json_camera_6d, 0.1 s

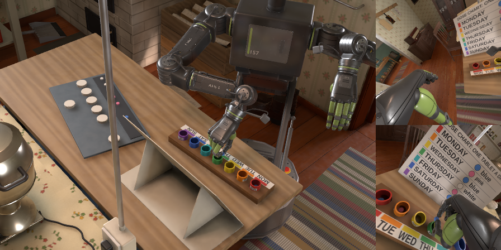R 115 100 1666, -8 75 65, -70 42 -57, 1, tips 18 34 106, 19 57 108, 7 44 66, -10 41 59, -22 40 54. L 454 -36 1531, -4 74 67, 26 -64 72, 96, tips 15 12 123, 21 -106 124, 4 -106 125, -13 -107 122, -28 -104 102. Base. Camera 1262, 4 -74 -67
{"right": {"position": [0.115, 0.100, 1.666], "rotation": [0.706, 0.502, -0.499, -0.704, 0.421, -0.572], "gripper": 0.001, "thumb": [0.018, 0.034, 0.106], "index": [0.019, 0.057, 0.108], "middle": [0.007, 0.044, 0.066], "ring": [-0.010, 0.041, 0.059], "little": [-0.022, 0.040, 0.054]}, "left": {"position": [0.454, -0.036, 1.531], "rotation": [-0.964, -0.203, 0.171, 0.263, -0.637, 0.724], "gripper": 0.096, "thumb": [0.015, 0.012, 0.123], "index": [0.021, -0.106, 0.124], "middle": [0.004, -0.106, 0.125], "ring": [-0.013, -0.107, 0.122], "little": [-0.028, -0.104, 0.102]}, "base": [0.000, 0.000, 0.000]}

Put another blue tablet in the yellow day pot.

{"right": {"position": [0.137, 0.111, 1.655], "rotation": [0.714, 0.496, -0.494, -0.696, 0.428, -0.577], "gripper": 0.000, "thumb": [0.018, 0.038, 0.104], "index": [0.020, 0.053, 0.107], "middle": [0.007, 0.044, 0.066], "ring": [-0.010, 0.040, 0.060], "little": [-0.021, 0.040, 0.054]}, "left": {"position": [0.454, -0.036, 1.531], "rotation": [-0.964, -0.204, 0.171, 0.263, -0.637, 0.724], "gripper": 0.096, "thumb": [0.015, 0.012, 0.123], "index": [0.021, -0.106, 0.124], "middle": [0.004, -0.106, 0.125], "ring": [-0.013, -0.107, 0.122], "little": [-0.028, -0.104, 0.102]}, "base": [0.000, 0.000, 0.000]}
